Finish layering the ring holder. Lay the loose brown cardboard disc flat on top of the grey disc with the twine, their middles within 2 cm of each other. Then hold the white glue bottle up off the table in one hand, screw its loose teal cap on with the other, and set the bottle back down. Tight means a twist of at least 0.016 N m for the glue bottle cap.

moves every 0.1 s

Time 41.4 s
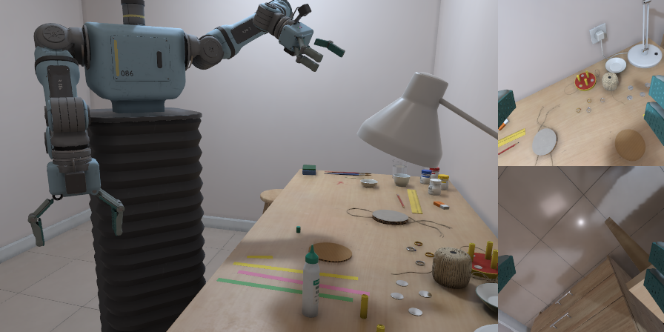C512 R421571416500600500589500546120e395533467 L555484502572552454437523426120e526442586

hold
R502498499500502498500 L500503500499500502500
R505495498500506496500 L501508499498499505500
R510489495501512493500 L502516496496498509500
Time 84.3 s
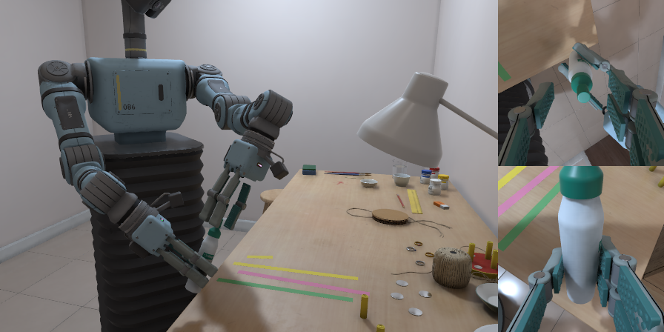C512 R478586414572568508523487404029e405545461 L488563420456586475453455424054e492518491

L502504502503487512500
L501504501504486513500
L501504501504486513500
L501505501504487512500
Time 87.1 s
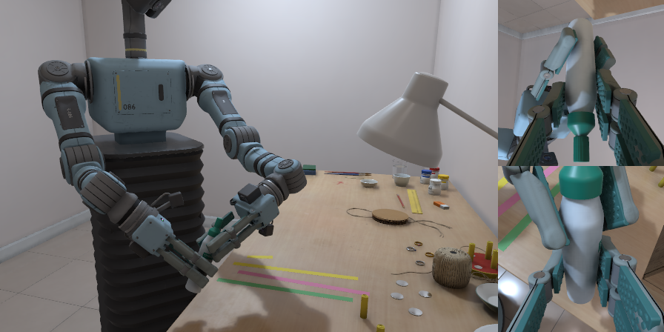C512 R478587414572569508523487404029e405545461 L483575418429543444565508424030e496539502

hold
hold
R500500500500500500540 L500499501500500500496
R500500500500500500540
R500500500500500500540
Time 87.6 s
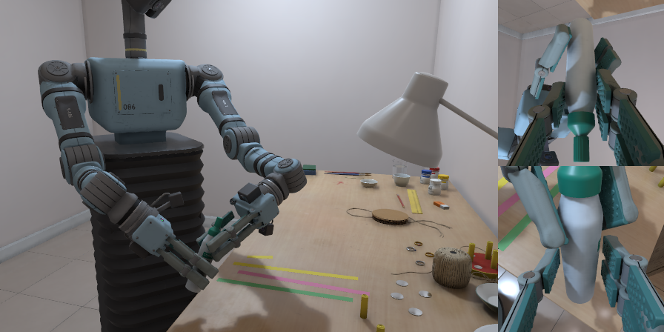C512 R478587414572568508523487404052e405545461 L483574418430544444565507424030e496539503

L500500500
hold
hold
R499498500 L501499500
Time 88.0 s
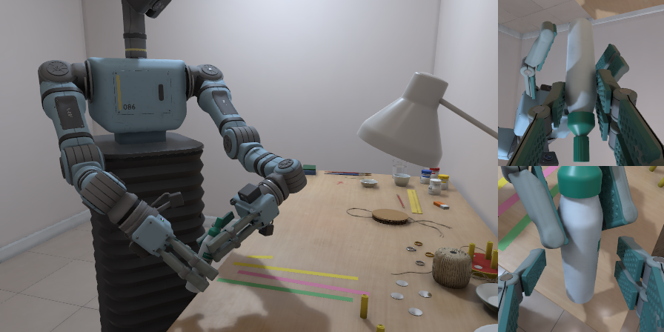C512 R478586414572568508523487404070e405545461 L483575418430544444565508424030e496539503

R496496500 L506499499502498499500
R491493500500500500504 L513500498505495497500
R486487498 L522500497508491495500
R483483494500501499511 L530499496511487494500
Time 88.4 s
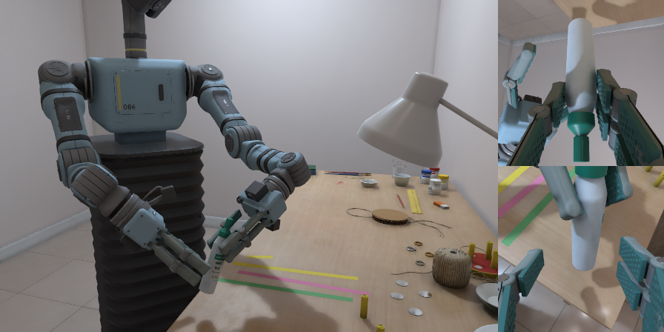C512 R474582413573568507522486403076e403547462 L490575417437552442572511431030e497538503

R481481487501502499500 L538499495513483492500
R482481478503504498508 L543500495513480491500
R486484468505507497500 L545500494512478491500
R490487462505509497500 L545499494510477491500
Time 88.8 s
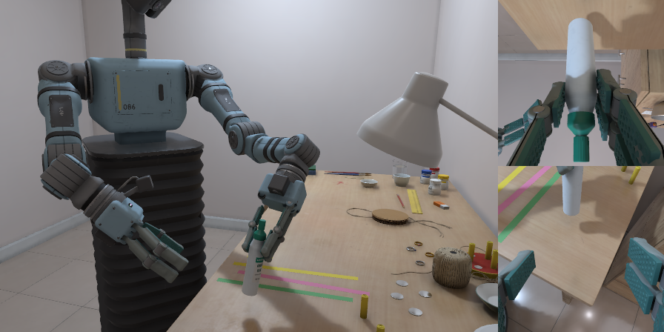C512 R467575403575566505514491401090e398543456 L508574415461569439589512457030e500536502

R492489461505510497500 L546499493508475491500
R494492464504510498500 L544501494506476491500
R497495474503508499500 L539504495504479492500
R498496484501506499500 L532508497503482493500
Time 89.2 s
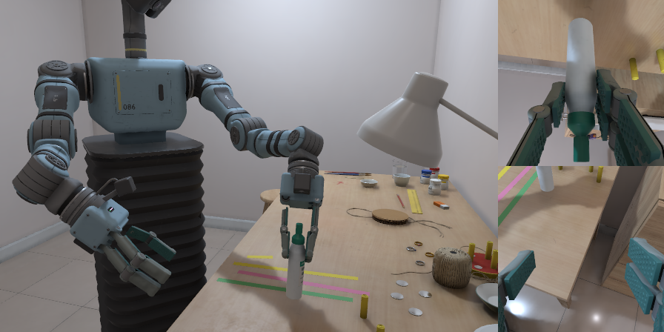C512 R465572390578563500502497400090e398529446 L525576412490577437599504488030e501533501

R499498492 L522512498501487495500
L513513498500492497500
L506512499500496498500
L502509500
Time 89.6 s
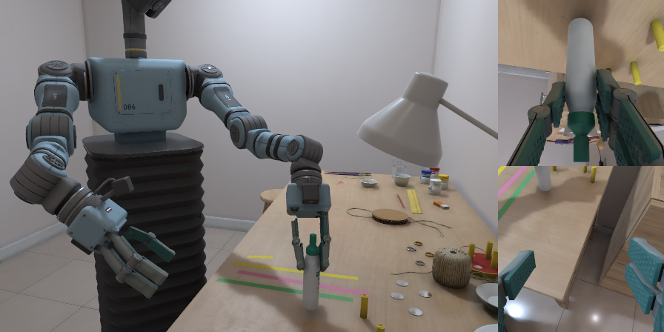C512 R465572389578563498501496400090e398527445 L530581412499577437600500498030e501531500

hold
L499502501
hold
hold
hold
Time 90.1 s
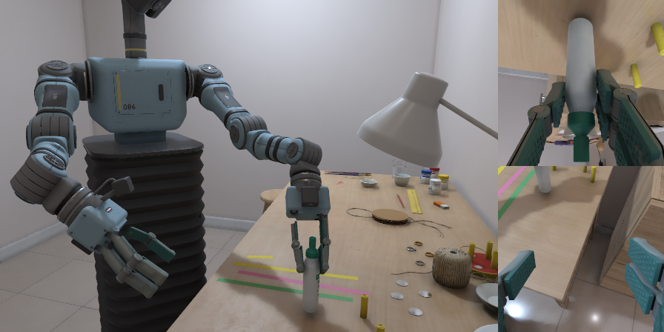C512 R465572389578563498501496400090e398527445 L530582412499578437600499498030e501532500

L500502500
L500505500
L500505500
L500505500
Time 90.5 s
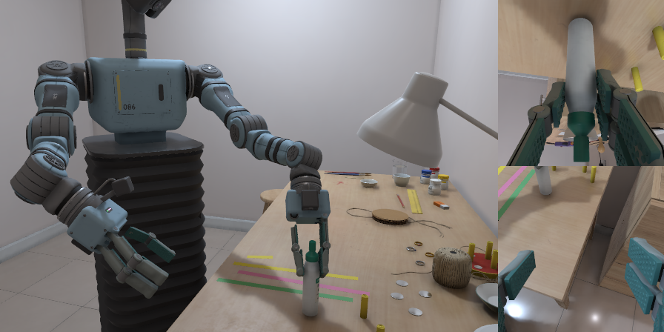C512 R465572389578563498501496400090e398527445 L530584412499578437600500498030e501531500

L500505500
L500505501
L500505501
L500499500
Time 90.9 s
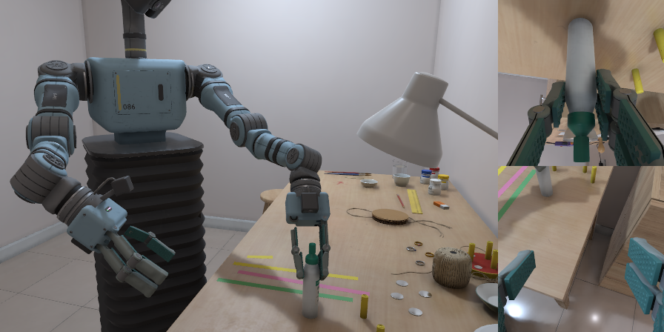C512 R465572389578563498501496400090e398527445 L530585412499577436600499498030e501530500

L500499500
hold
hold
hold
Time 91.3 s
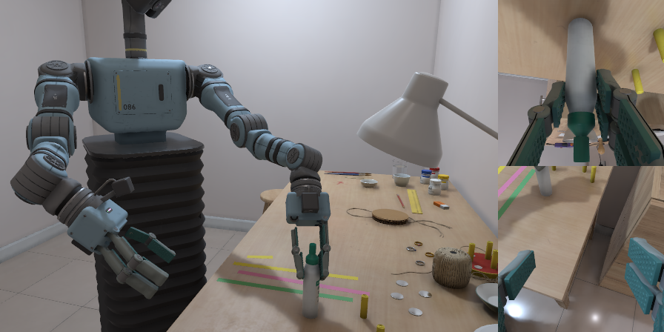C512 R465572389578563498501496400090e398527445 L530585412499578437600500498030e501530500

hold
L500500500500500500540
L500500500
hold
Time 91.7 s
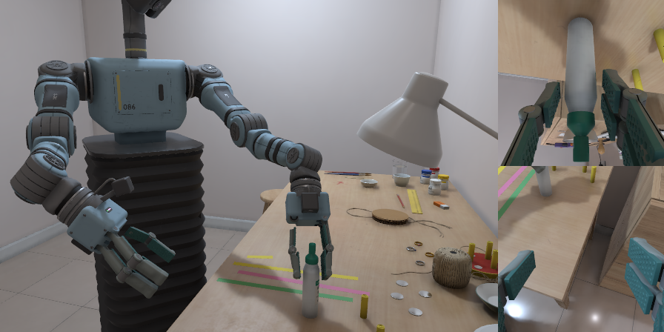C512 R465572389578563498501496400090e398527445 L530585412499578437600500498051e501530500

hold
hold
hold
L500497501
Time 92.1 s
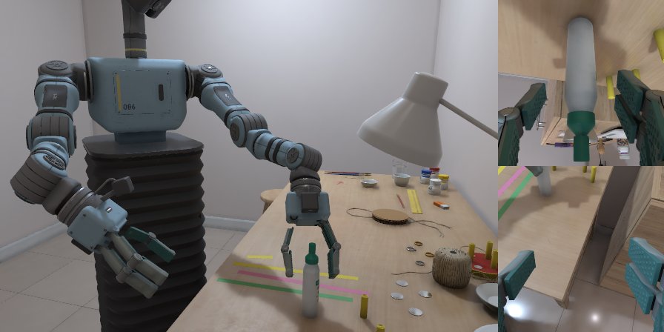C512 R465572389578563498501496400090e398527445 L530585412499578437600500498070e501530500

L500493502
L500485505
L500477509
L500469511500500500512
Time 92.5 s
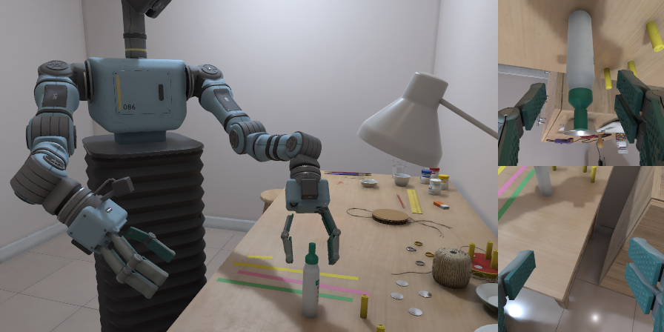C512 R465572389578563498501496400090e398527445 L530577414500578437600499498070e500535502

L500464511
L499461509500500501523
L499460508
L500463506500501501511
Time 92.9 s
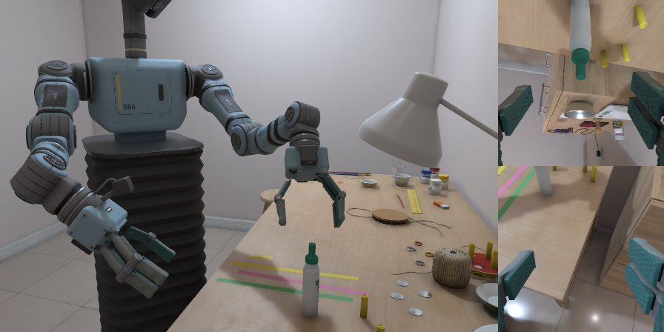C512 R465572389578563498501496400090e398527445 L530561418500577437600499499096e501537504

L500472504
L500484502
L500493501
hold
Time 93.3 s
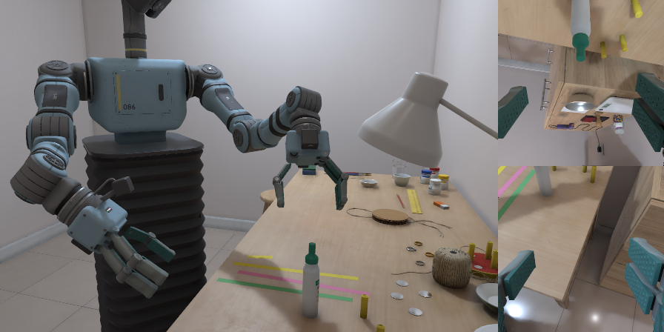C512 R465572389578563498501496400090e398527445 L530555419499577437600500498102e503534503

hold
hold
hold
hold
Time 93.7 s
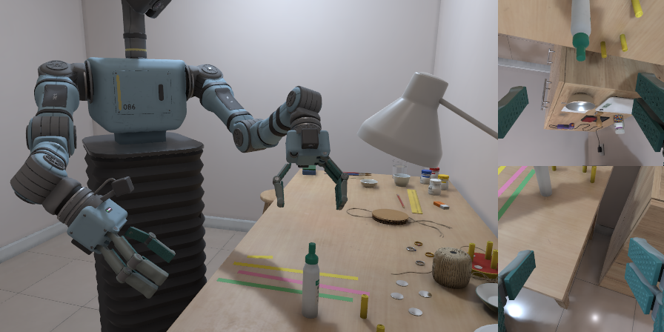C512 R465572389578563498501496400090e398527445 L530555419499577437600500498102e503534503

hold
hold
hold
hold
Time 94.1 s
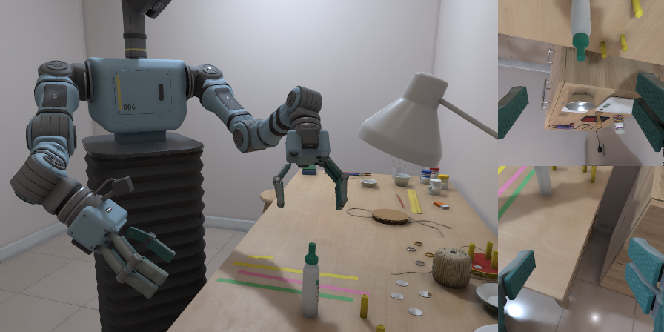C512 R465572389578563498501496400090e398527445 L530555419499577437600500498102e503534503

done
